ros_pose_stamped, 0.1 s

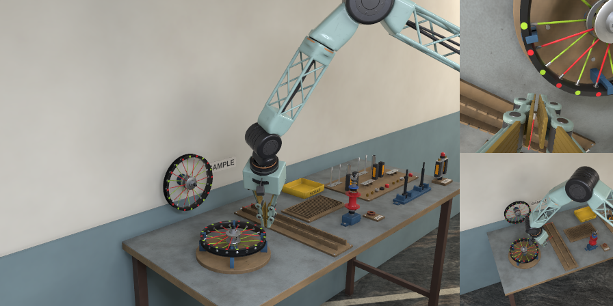R 859 -124 79, -3 -38 -93, 97 -25 7, 5. Base. Camera 802 1319 733, 12 -95 -28, -99 -12 0
pose: {position: {x: 0.8592, y: -0.1235, z: 0.0794}, orientation: {x: 0.781, y: 0.595, z: -0.128, w: 0.143}}
gripper: {position: 0.0054}
base: {forward: 0.0000, left: 0.0000, turn_left: 0.000}

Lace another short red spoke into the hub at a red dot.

pose: {position: {x: 0.8235, y: -0.0646, z: 0.0794}, orientation: {x: 0.734, y: 0.648, z: -0.133, w: 0.152}}
gripper: {position: 0.0000}
base: {forward: -0.0001, left: 0.0000, turn_left: 0.000}
